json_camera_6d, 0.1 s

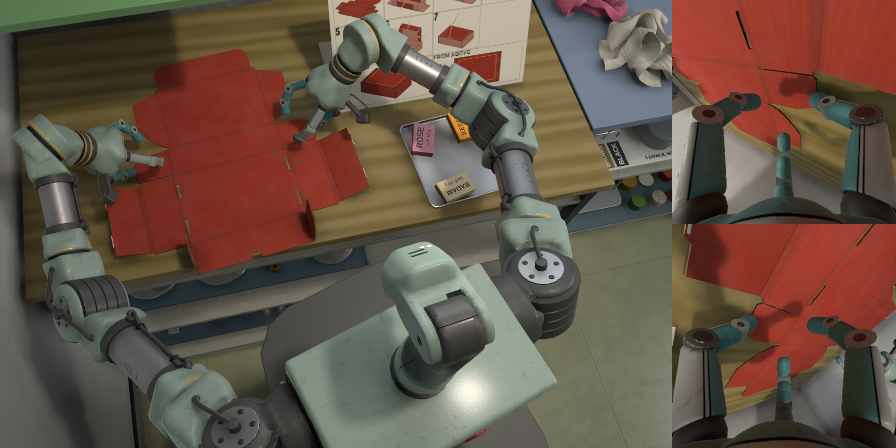R -73 -205 1265, -55 52 65, -74 5 -67, 63, tips 0 -43 148, 33 19 147, -33 19 147. L -382 -132 1222, 37 -1 93, -63 73 26, 62, tips 0 41 147, 32 -19 147, -33 -19 147. Base. Camera 1116, 4 -40 -91
{"right": {"position": [-0.073, -0.205, 1.265], "rotation": [0.383, 0.852, -0.358, -0.741, 0.053, -0.669], "gripper": 0.063, "thumb": [0.000, -0.043, 0.148], "index": [0.033, 0.019, 0.147], "middle": [-0.033, 0.019, 0.147]}, "left": {"position": [-0.382, -0.132, 1.222], "rotation": [0.678, 0.687, -0.262, -0.635, 0.726, 0.264], "gripper": 0.062, "thumb": [0.000, 0.041, 0.147], "index": [0.032, -0.019, 0.147], "middle": [-0.033, -0.019, 0.147]}, "base": [0.000, 0.000, 0.000]}

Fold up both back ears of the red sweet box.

{"right": {"position": [-0.076, -0.207, 1.258], "rotation": [0.388, 0.850, -0.356, -0.731, 0.049, -0.680], "gripper": 0.049, "thumb": [0.000, -0.036, 0.147], "index": [0.033, 0.019, 0.147], "middle": [-0.033, 0.019, 0.147]}, "left": {"position": [-0.376, -0.134, 1.222], "rotation": [0.679, 0.681, -0.275, -0.621, 0.732, 0.280], "gripper": 0.060, "thumb": [0.000, 0.037, 0.147], "index": [0.033, -0.019, 0.147], "middle": [-0.033, -0.019, 0.147]}, "base": [0.000, 0.000, -0.001]}
